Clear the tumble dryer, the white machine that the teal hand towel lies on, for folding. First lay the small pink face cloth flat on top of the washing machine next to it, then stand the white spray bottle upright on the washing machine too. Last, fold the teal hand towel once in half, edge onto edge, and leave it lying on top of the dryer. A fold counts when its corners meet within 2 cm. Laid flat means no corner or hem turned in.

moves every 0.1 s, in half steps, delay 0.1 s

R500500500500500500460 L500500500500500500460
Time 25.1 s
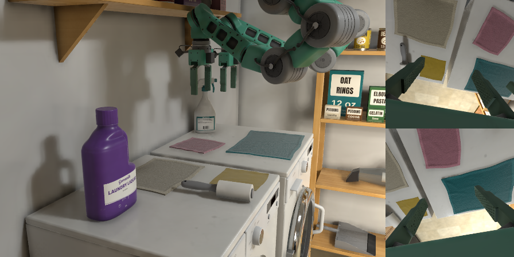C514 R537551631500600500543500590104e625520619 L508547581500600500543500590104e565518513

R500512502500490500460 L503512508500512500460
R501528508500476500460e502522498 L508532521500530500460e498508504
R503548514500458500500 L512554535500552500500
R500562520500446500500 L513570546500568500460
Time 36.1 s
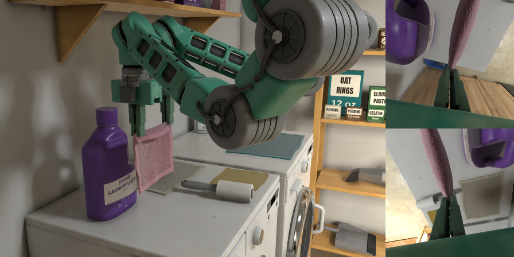C514 R484560499501600501410501543004e574524502 L468560467500600499590500457005e522528396

hold
hold
hold
hold
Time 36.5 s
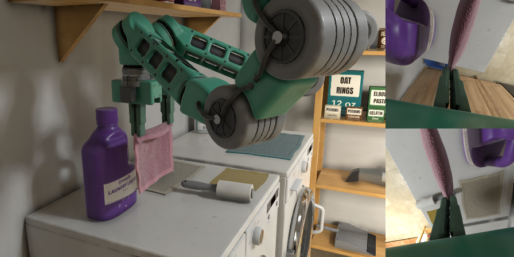C514 R484560500501600501410501543004e574524503 L468560467500600499590500457005e522528397

hold
hold
hold
hold
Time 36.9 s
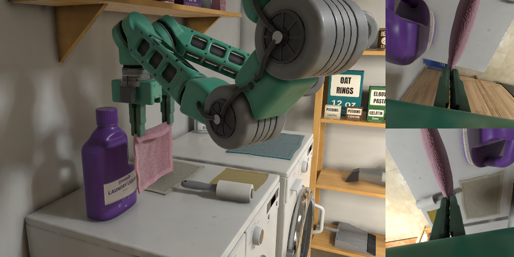C514 R484560500501600501410501543004e574524503 L468560467500600499590500457005e522528396

R502522502 L502522500
R504546502500500502500e506512501 L502546502e507514491
R508568501e512506501 L506570501e512522483
R512576497 L510578497502500500500
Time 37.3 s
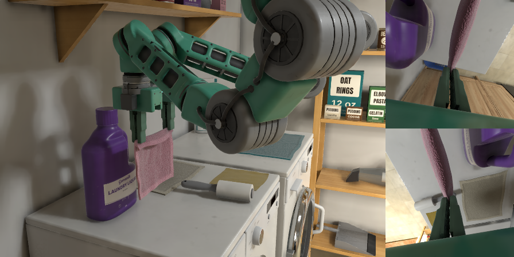C514 R484566500501600501410501543004e575526503 L469566468500600499590500457005e523529396

R525578491 L525578489
R538568482 L538568482
R549560477 L549560475
R555554473 L555554473
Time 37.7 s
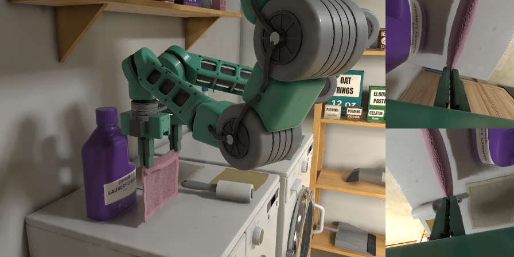C514 R490581498500600501410500544004e582529503 L474581465500600500590500457005e527534390

R557550474498500500500 L557550474
R559550472 L557550474
R559550472 L557550472
R557550472 L557550472
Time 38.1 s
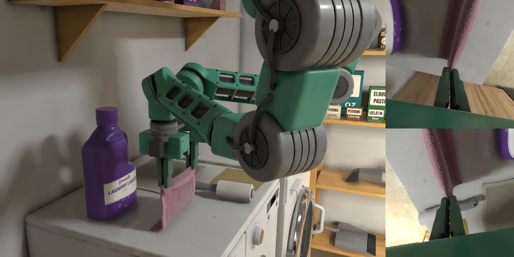C514 R502591492500600500410500544004e594530505 L486591460500600500590500457005e533534379

R557550474 L557550472
R557550474 L557550474
R557548474 L557550474
R557548474 L557548474
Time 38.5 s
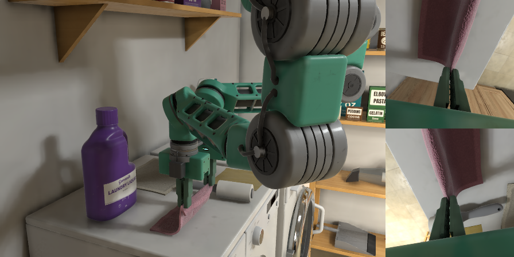C514 R513601487500600500410500544004e603530510 L498601454500600500590500457005e535533368

R555550473 L555550473
R551552475 L549550475
R527546487 L527546487
R506540497 L506540499
